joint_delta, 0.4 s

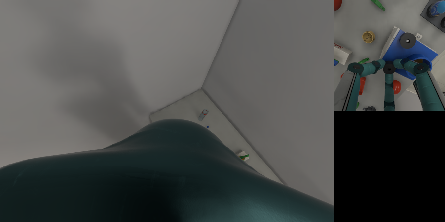R joints 110 14 77 36 -71 116, -8 -415 142, 0 -1 -100, -62 79 -1, 20, tips 0 -19 152, 16 9 152, -16 9 151. Torso joints 840. Base. Camera 90 9 962, 42 6 -91, 15 -99 0

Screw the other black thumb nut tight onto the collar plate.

R445447572269674952485t500519489i476486485m524486484 B500500500
